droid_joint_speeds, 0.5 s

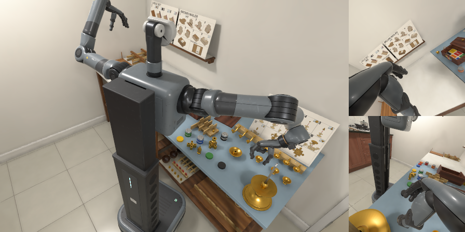R joints 42 112 -83 97 146 -79 -102, 240 -518 174, -39 3 -92, 14 99 -3, 46, tips 17 16 124, 26 78 125, 6 78 125, -13 41 66. L joints 1 88 53 94 97 -107 -4, 399 548 586, 1 0 -100, -98 20 -1, 96, tips 17 13 122, 29 -106 123, 6 -107 125, -18 -107 121. Torso joints 728. Base. Camera -556 -464 966, 67 39 -63, 54 -84 5

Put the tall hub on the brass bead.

[0.04, -0.20, 0.14, 0.44, 0.08, 0.62, 0.87, 0.52, 0.000, 0.000, 0.000, 0.000, 0.000, 0.000, 0.000, 0.000, 0.000, 0.000, 0.000, 0.000, 0.00, 0.00, 0.00, 0.00, 0.00, 0.00, 0.00, 0.00, 0.000, 0.000, 0.000, 0.000, 0.000, 0.000, 0.000, 0.000, 0.000, 0.000, 0.000, 0.000, 0.000, 0.000, 0.000, 0.000]
